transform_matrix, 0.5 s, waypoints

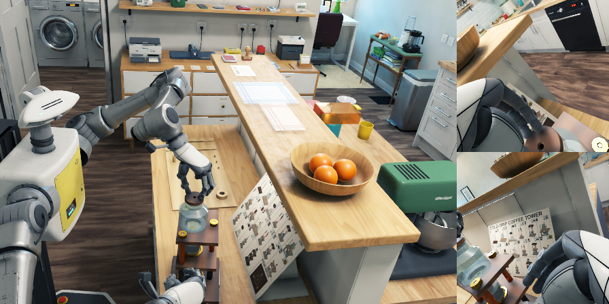R 524 -361 1090, -29 82 -50, 94 33 0, 19, tips 16 33 134, 25 69 135, 6 68 135, -11 69 131. L 535 -119 1180, 1 0 -100, -95 31 -1, 25, tips 15 -31 133, 25 -73 135, 7 -72 134, -11 -44 71. Base. Camera 591 -1080 1888, 3 86 -50, 100 1 8
right matrix: -0.160 0.945 -0.286 0.524 0.469 0.327 0.820 -0.361 0.869 -0.003 -0.496 1.090; gripper: 0.019; thumb: 0.016 0.033 0.134; index: 0.025 0.069 0.135; middle: 0.006 0.068 0.135; ring: -0.011 0.069 0.131
left matrix: -0.309 -0.951 0.010 0.535 -0.951 0.309 -0.004 -0.119 0.001 -0.010 -1.000 1.180; gripper: 0.025; thumb: 0.015 -0.031 0.133; index: 0.025 -0.073 0.135; middle: 0.007 -0.072 0.134; ring: -0.011 -0.044 0.071
base: 0.000 0.000 0.000

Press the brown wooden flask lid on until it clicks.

right matrix: -0.161 0.945 -0.285 0.524 0.469 0.327 0.820 -0.361 0.868 -0.002 -0.496 1.090; index: 0.025 0.068 0.136
left matrix: -0.309 -0.951 0.009 0.534 -0.951 0.309 -0.004 -0.119 0.001 -0.010 -1.000 1.166; gripper: 0.032; thumb: 0.014 -0.027 0.134; index: 0.026 -0.074 0.135; middle: 0.007 -0.074 0.135; ring: -0.011 -0.043 0.071
